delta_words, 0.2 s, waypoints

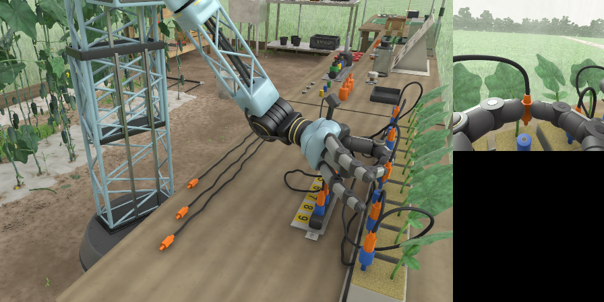R 297 330 579, 69 7 -72, -73 0 -69, 5, tips 0 -17 158, 30 99 174, 0 11 161, -30 99 175. Base. Camera 495, 0 45 89, 100 -1 0

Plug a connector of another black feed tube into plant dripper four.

R down 11 away 2 tipaway 0 close 5t500519488i500498501m500469477r500499501 B500500500
